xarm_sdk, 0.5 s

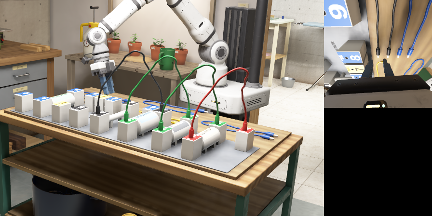R 609 -114 946, -4 33 -94, -97 -23 -4, 28. Base. Camera 1876 1263 1424, -73 -63 -28, -66 75 6
arm.set_servo_cartesian([609.3, -113.7, 945.6, -177.8, 19.2, -75.7])
arm.set_gripper_position(217)
base.move(0.0, 0.0, 0.0)

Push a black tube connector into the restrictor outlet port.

arm.set_servo_cartesian([610.3, -113.1, 920.4, -180.1, 24.4, -79.3])
base.move(-0.1, 0.0, 0.0)
